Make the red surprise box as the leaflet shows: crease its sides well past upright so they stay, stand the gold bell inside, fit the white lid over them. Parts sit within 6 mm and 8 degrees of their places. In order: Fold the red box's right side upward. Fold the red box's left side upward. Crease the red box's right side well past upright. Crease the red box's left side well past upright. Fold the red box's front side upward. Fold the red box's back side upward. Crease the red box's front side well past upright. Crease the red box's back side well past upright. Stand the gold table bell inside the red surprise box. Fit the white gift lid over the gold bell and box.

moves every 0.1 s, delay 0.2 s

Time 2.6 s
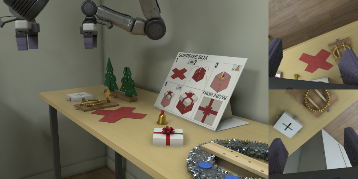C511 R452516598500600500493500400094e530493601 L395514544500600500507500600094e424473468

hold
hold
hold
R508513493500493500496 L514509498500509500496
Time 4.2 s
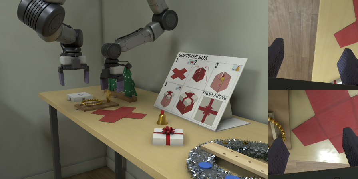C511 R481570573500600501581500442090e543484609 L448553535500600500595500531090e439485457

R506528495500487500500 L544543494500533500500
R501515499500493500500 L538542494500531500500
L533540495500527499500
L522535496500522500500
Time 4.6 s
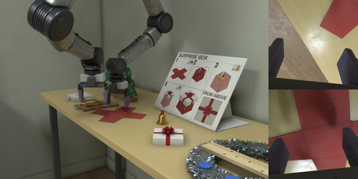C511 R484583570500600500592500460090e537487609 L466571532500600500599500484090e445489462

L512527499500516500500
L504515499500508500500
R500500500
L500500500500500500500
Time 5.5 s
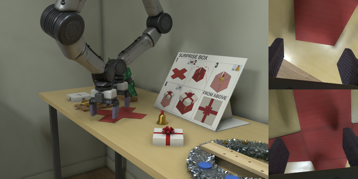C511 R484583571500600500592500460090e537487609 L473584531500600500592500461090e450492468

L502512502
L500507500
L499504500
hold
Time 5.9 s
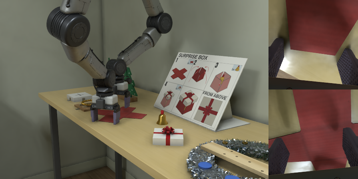C511 R484583571500600500592500460090e537487609 L473589532500600500592500460090e454493470

L500503500500500500480
hold
hold
hold
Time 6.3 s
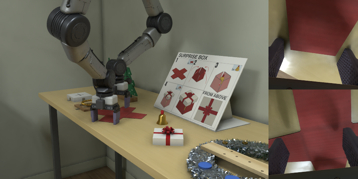C511 R484583570500600500592500460090e537487609 L473589532500600500592500460088e454493470

hold
L501503499
L500503498
L497501494
L492499487e490496490
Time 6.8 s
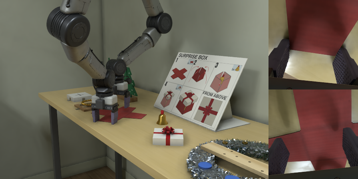C511 R484583571500600500592500460090e537487609 L473589532500600500592500460074e453493470

L483499475
L477499468
L475500465
L477500467
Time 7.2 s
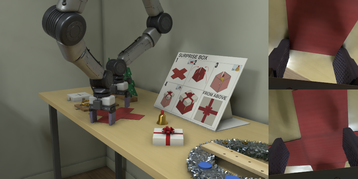C511 R484583571500600500592500460090e537487609 L468589525500600500592500460074e448491463

L482501475
L488501484
L494501492
R500500500
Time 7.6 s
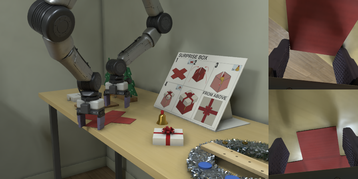C511 R484583570500600500592500460090e537487609 L460589513500600500592500461074e444488454

hold
hold
hold
R500509498
R499517496
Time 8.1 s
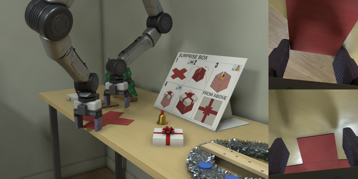C511 R484583571500600500592500460090e537487609 L459589512500600500592500460074e444488453

R498518495
R498513498
R500507500
R501504500
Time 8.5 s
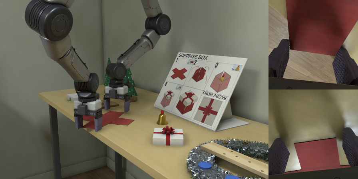C511 R483589569500600500592500460090e534490605 L459589512500600500592500460074e444488453

R501504500500500500480
hold
hold
hold
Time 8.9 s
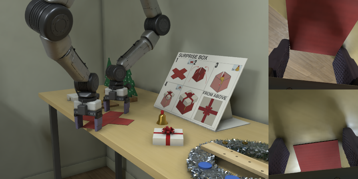C511 R483589569500600500592500460090e534490605 L459589512500600500592500460074e444488453

hold
hold
R500501500503500498500 L500498500497500501500
R500496499508500496500 L500495500492500503500
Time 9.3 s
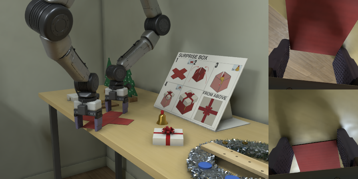C511 R483589569500600500592500460074e534490605 L459589512500600500592500461074e444488453

R500490498511500495500 L500490501489501505500e496499515
R499485497511500496500e502503486 L501486502490501505500e495497514
R497483494505500498500e505500492 L502483505495500502500
R496482491496500501500 L504482508503500498500
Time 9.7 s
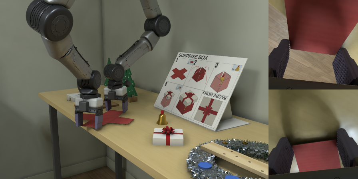C511 R484586569506599514592500460074e534491601 L459586512494599487592500460074e442488458

R495482489491500504500 L504483511509500496500
R494483486488500505500 L506484515512500495500
R496492490490500504500 L504492510510500496500
R501504501 L500504499506500498500
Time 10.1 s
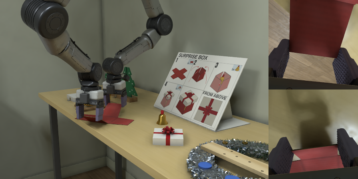C511 R482578565502600505592500460074e537489603 L460578515498600495592500460074e440486454

R504512508498500501500 L496513491
R504514508 L496515491
R503512506500500500512 L498511494
R501508504 L499507497
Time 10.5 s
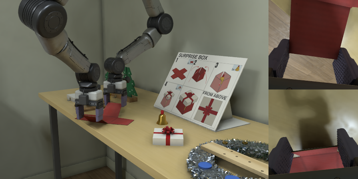C511 R483582567500600500592500460074e537488605 L459582514500600500592500460074e441486452

R501504502 L499504498
L500502499
hold
hold
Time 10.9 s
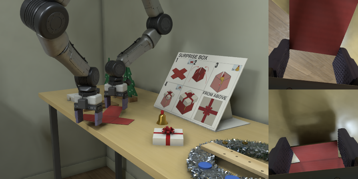C511 R483584568500600500592500460085e537489606 L459584513500600500592500460073e441486451

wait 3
R505497512500496500508
R510495524500490500500
R512495530500479500500 L500500502
R511496526500467500500
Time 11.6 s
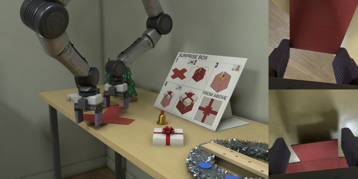C511 R484583571500600500593500463087e538487611 L459584512500600500592500460073e441486451

R508499521500455500500
R507501517499448500500
R505504514499445499500
R504505510500443499500
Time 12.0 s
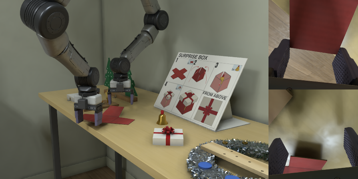C511 R489582581500600500599500515094e530481627 L459584513500600500592500460073e441486452

R502507504500443500500
R500507500500448500500e473500509
R498504497500467500500e484502502
R498500494
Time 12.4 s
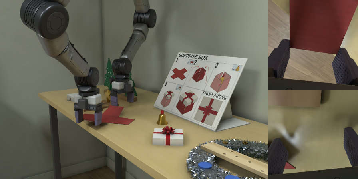C511 R490584584500600500557500582094e517480635 L459584513500600500592500460073e441486452

R497491491
R496483489
R493479486
R492480481
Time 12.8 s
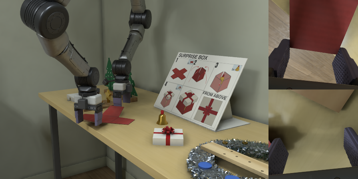C511 R489583581500600500540500592093e515480635 L459584512500600500592500460073e441486451

R490484475
R488489471
R486495467500500499500
R486499469
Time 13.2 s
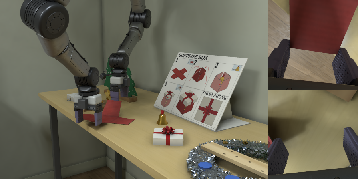C511 R486575574499600500540500592094e514482633 L459584513500600500592500460073e441486452

R488508473
R491516478 L500500500500500499517
R493524483
R494523485 L500500500500500500500
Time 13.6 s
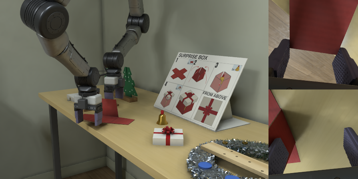C511 R480575562500600500540500592094e511488624 L459584513500600500592500460073e441486452

R496522490
R497521493 L500500499500499500511
R499514497 L498497494500496500500
L495495488500491500500
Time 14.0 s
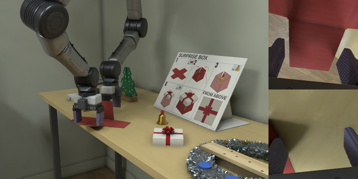C511 R478585556500600500540500592094e508493616 L459584513500600500592500460094e441486452

R500500500 L492495482500480500500
L491497478500467500500e510500472
L492499478500456500500e517503471
L493501482500448500500e524506474
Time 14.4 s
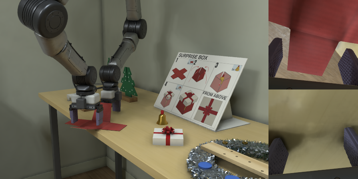C511 R478588556500600500540500592094e508493615 L457582507500600500598500480094e443486443

L495504488500444500500e530509480
L496506491500443500500e532511487
L498507496500444500500e533512493
L500506499500448501500e530511498
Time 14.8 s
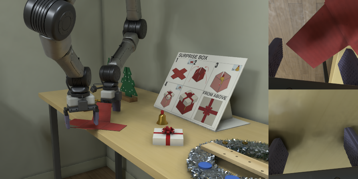C511 R478588556500600500540500592094e508493615 L454583501500600500585500553094e454489434

L501504501500467501500
L500502500500487500500
hold
hold
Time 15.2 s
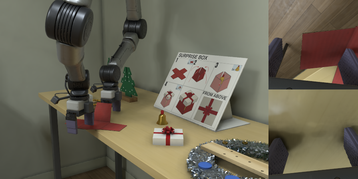C511 R478588556500600500540500592094e508493615 L454585500500600500540500592094e463492433

hold
R502497506 L504500510
R504495512 L507500519
R506494519 L509500525
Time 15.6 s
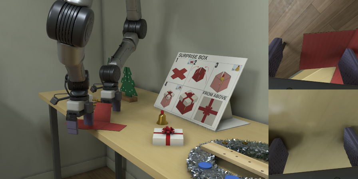C511 R478588556500600500540500592094e508493616 L454585500500600500540500592094e463492434

R507495519 L509500522
R509496521 L510500523
R511497524 L512500528
R511499526 L512500530
